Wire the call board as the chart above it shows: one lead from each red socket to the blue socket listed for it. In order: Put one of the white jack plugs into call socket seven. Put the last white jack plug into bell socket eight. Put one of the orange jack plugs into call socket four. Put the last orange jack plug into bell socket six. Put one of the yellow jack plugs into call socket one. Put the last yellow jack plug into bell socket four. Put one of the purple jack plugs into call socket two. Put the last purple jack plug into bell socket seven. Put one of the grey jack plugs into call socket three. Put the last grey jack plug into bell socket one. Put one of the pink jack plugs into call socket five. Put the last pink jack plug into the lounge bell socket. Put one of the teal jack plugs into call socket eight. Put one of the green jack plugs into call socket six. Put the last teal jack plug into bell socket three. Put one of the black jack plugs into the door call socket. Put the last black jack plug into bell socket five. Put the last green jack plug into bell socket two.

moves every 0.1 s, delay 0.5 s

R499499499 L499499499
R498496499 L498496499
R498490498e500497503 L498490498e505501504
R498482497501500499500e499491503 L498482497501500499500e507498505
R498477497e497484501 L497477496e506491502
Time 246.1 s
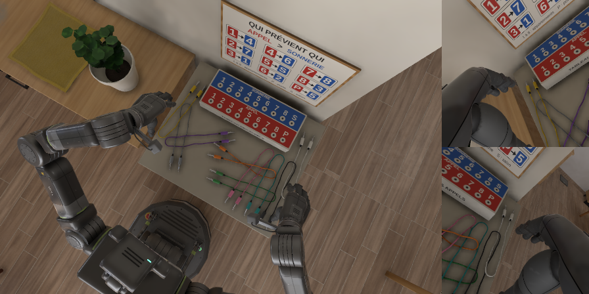C581 R547702237500600500552500586096t515488623i521606624m504606625r487607622l472604602e554698154 L452688302500600500448500414096t515512623i521394624m504394625r487393622l472396602e370678278

R497474498e496480502 L497475497e507487500
R498471499e495477503 L498471499e509484498
R499472500500500500500e494476502 L499472500500500500500e509483497
R500475500e495477500 L500476500e506483496
R499478500e495479499 L500479500e504483496
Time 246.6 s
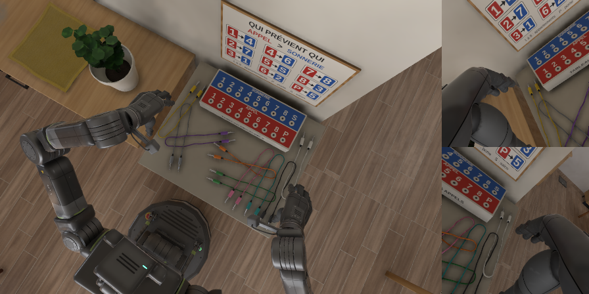C581 R547698237500600501552499586096t515488623i521606624m504606625r487607622l472604602e554696155 L452684302500600500448501414096t515512623i521394624m504394625r487393622l472396602e371677279

R499479500e495479499 L499479500e503483496
R499478500e495478499 L499479500e504483496
R499479500e495479499 L499479500e504484496
R499481500e496480499 L499481500e504485496
R499484500e497484499 L499484500e503487497
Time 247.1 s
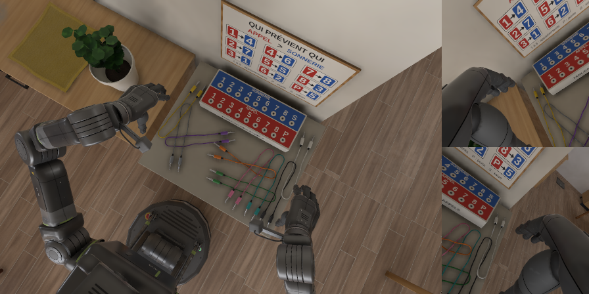C581 R547682236500600501552499586096t515488623i521606624m504606625r487607622l472604602e551683155 L451669301501600501448501414096t515512623i521394624m504394625r487393622l472396602e375668277

R499483500e497484500 L499484501e504487497
R499482500e497483500 L499483500e504487497
R499483500e497483500 L499484500e505488498
R499481500500500500500e496481501 L500481500e506486497
R499483500e497483501 L500483500500500500500e506487497
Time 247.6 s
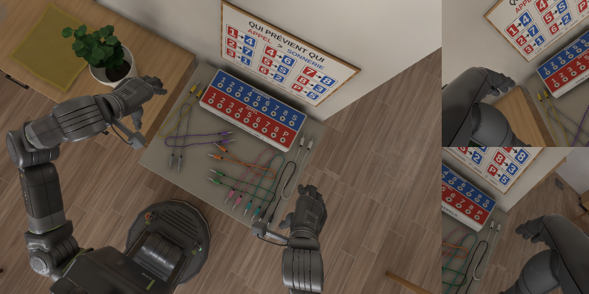C581 R547672236500600501552499586096t515488623i521606624m504606625r487607622l472604602e549672154 L451658301501600501448501414096t515512623i521394624m504394625r487393622l472396602e376659275

R500485501e497484501 L499485500e506489499
R500487501500500500500e498484499 L499487501e506492500
R499491501e499489500 L500492501500500500500e506495500
R499497500499500500500 L499498501499500501500e508503501
Le505503500
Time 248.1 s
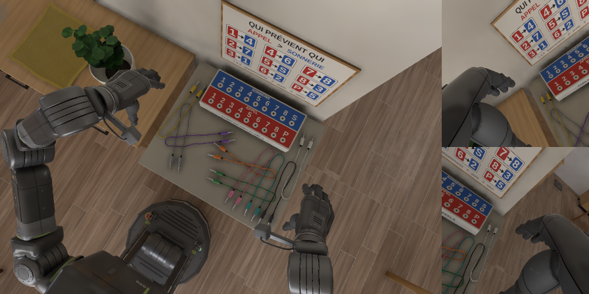C581 R547663237500600501552499586096t515488623i521606624m504606625r487607622l472604602e547663154 L452649302501600501448501414096t515512623i521394624m504394625r487393622l472396602e379652273

R500498500500500500500
hold
hold
B501499499
B508493495
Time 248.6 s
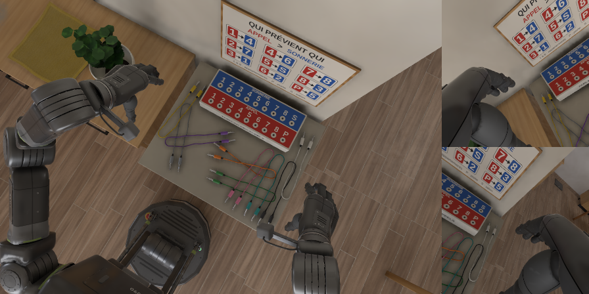C581 R547659237500600500552500586096t515488623i521606624m504606625r487607622l472604602e546656154 L452646302500600499448499414096t515512623i521394624m504394625r487393622l472396602e382650273

R499499499 L500499499 B519484488
B531475481
B539468476
L508501502 B544464473
B544464472
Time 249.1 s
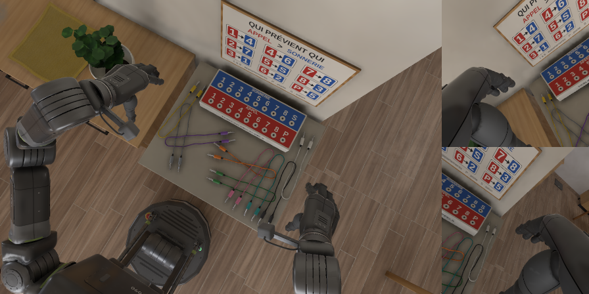C581 R548659237500600500552500585096t515488623i521606624m504606625r487607622l472604602e546657154 L452645302500600500448500414096t515512623i521394624m504394625r487393622l472396602e382650273

B542466474
B535471478
B525479484
B513489491
hold
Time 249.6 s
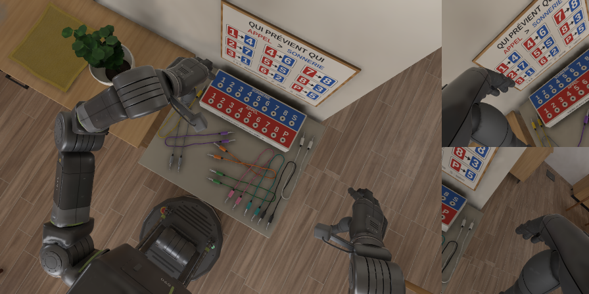C581 R578660234500600500559501581096t515488623i521606624m504606625r487607622l472604602e566657151 L488646307499600499441499419096t515512623i521394624m504394625r487393622l472396602e411650282

hold
hold
hold
hold
hold
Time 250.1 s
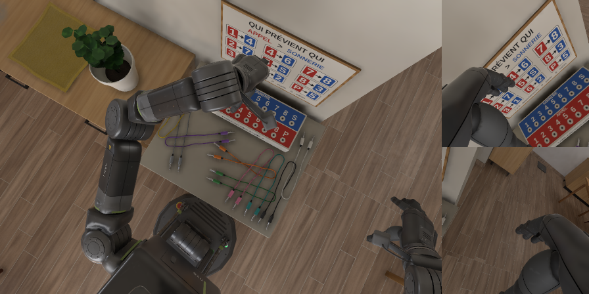C581 R600660229499600500564501577096t515488623i521606624m504606625r487607622l472604602e585657147 L515646308499600500436499423096t515512623i521394624m504394625r487393622l472396602e439650289

hold
hold
hold
hold
hold
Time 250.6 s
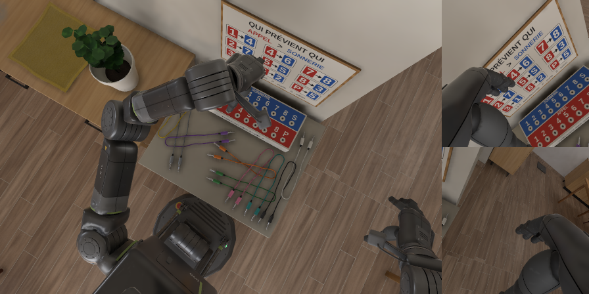C581 R598659230500600500564500577096t515488623i521606624m504606625r487607622l472604602e585657148 L513646308499600499437499423096t515512623i521394624m504394625r487393622l472396602e439650289

L498500502500501500500
L494501505501502500500e493499502
L489501509502503500500e485498503
L485502512503504500500e480498504
L481504516503506500500e474500505
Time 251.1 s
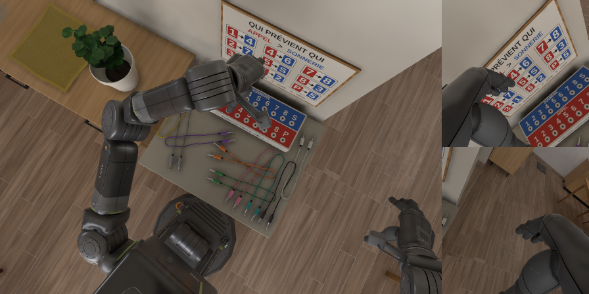C581 R598659230500600500564500577096t515488623i521606624m504606625r487607622l472604602e585657147 L513645308500600500437499423096t515512623i521394624m504394625r487393622l472396602e439650289

L477507518503508500500e469502506
L474510520503508500500e464503505
L471513521503509500500e460503503
L466516522502509499500e456506502
L463519521501509498500e452507499
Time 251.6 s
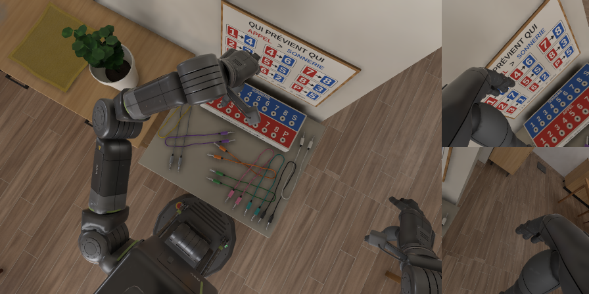C581 R598659230500600500564500577096t515488623i521606624m504606625r487607622l472604602e585657148 L509647312499600503432501426096t515512623i521394624m504394625r487393622l472396602e434649290

L460523520500509497500e449510496
L457527518499509496500e446513492
L456530514498509494500e445516488
L456533511497508492500e446518484
L457534508497506489500e449520481
